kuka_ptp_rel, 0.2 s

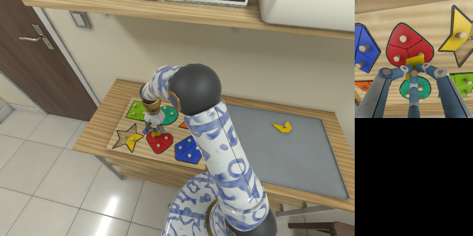R joints -47 39 -2 99 2 43 -8, 394 343 843, -1 -1 -100, 61 79 -2, 8, tips 0 -12 146, 12 6 146, -10 6 146. Torso joints 513. Base. Camera 11 165 1527, 56 11 -82, 20 -98 0

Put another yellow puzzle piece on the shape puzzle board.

PTP_REL {A1 -2.97, A2 5.39, A3 1.93, A4 -10.84, A5 -1.93, A6 5.35, A7 -7.07}
GRIP(0.0)
